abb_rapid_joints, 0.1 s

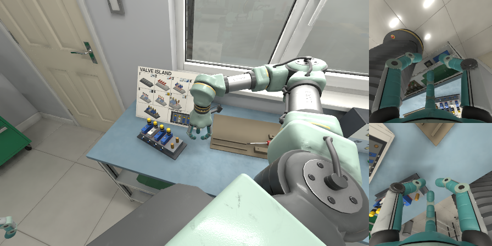R joints 96 72 -107 126 -124 95 65, 371 -348 905, 1 1 -100, -78 63 0, 24, tips 0 -20 147, 18 10 147, -17 10 146. L joints 85 62 -81 126 -129 117 55, 391 290 960, 0 1 -100, 86 51 0, 41, tips 0 28 146, 25 -14 147, -25 -15 147. Torso joints 364. Base. Head -38 46. Camera 89 -50 1400, 55 -43 -72, -61 -79 0
T_ROB_R: MoveAbsJ [96.2,71.6,-106.9,125.9,-123.7,94.8,64.8], vmax, fine, tool0;
T_ROB_R: g_MoveTo 24.2;
T_ROB_R: Set_thumb [0.0,-20.0,146.6];
T_ROB_R: Set_index [17.6,10.1,146.7];
T_ROB_R: Set_middle [-17.3,10.1,146.4];
T_ROB_L: MoveAbsJ [84.9,61.7,-81.4,125.7,-128.7,116.7,55.4], vmax, fine, tool0;
T_ROB_L: g_MoveTo 41.5;
T_ROB_L: Set_thumb [0.0,28.2,146.3];
T_ROB_L: Set_index [25.1,-14.0,146.9];
T_ROB_L: Set_middle [-25.2,-14.8,147.0];
Set_torso [363.9];
Set_base [0.0,0.0,0.0];
Set_head [-37.7,45.7];

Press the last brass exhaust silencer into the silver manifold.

T_ROB_R: MoveAbsJ [99.2,80.0,-107.1,128.0,-124.0,98.8,56.6], vmax, fine, tool0;
T_ROB_R: g_MoveTo 23.9;
T_ROB_R: Set_thumb [0.0,-19.9,146.6];
T_ROB_R: Set_index [17.9,9.6,146.9];
T_ROB_R: Set_middle [-16.6,9.5,146.3];
T_ROB_L: MoveAbsJ [84.9,61.7,-81.5,125.6,-128.8,116.7,55.4], vmax, fine, tool0;
T_ROB_L: g_MoveTo 41.6;
T_ROB_L: Set_thumb [0.0,28.1,146.3];
T_ROB_L: Set_index [25.0,-13.9,146.9];
T_ROB_L: Set_middle [-25.7,-14.6,146.8];
